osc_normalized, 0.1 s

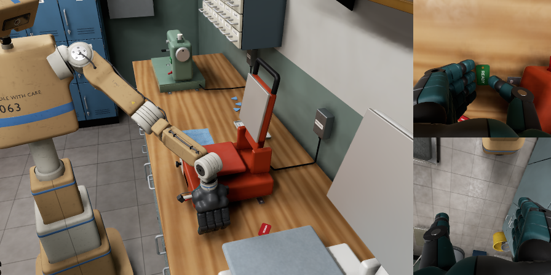R 662 -241 214, 0 0 -100, 0 100 0, 156, tips 0 -96 181, 43 93 184, 14 93 184, -14 93 184, -43 93 184. L 608 518 40, 1 1 -100, -99 16 -1, 29, tips 0 28 180, 43 -27 183, 14 -27 183, -14 -27 183, -43 -27 183. Camera 1400 131 1002, -75 36 -55, 44 90 -1

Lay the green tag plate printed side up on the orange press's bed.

[0.000, 0.000, 0.000, 0.000, 0.000, 0.000, -1.00, 0.000, 0.000, 0.000, 0.000, 0.000, 0.000, 0.000, 0.000, 0.000, 0.000, 0.000, 0.000, 0.000, 0.000, 0.000, -0.001, -0.002, -0.018, 0.000, 0.000, 0.000, 0.61, 0.000, 0.000, 0.000, 0.000, 0.000, 0.000, 0.000, 0.000, 0.000, 0.000, 0.000, 0.000, 0.000, 0.000, 0.000]
